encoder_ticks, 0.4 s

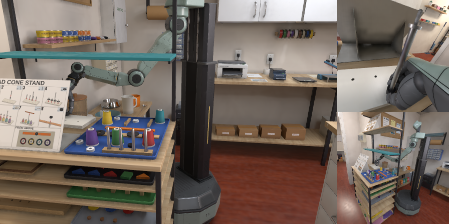R joints 20 34 73 32 -79 -16, 754 -94 904, -3 37 -93, 100 8 0, 16, tips 18 39 148, 31 75 150, 8 74 149, -13 48 76. Torso joints 647. Base. Camera 1096 1293 1327, -57 -76 -31, -80 60 0
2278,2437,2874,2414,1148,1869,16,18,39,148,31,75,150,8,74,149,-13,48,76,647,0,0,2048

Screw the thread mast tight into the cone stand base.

2206,2331,3057,2153,1224,2286,1,21,56,143,29,65,147,7,68,146,-13,49,71,647,0,0,2048
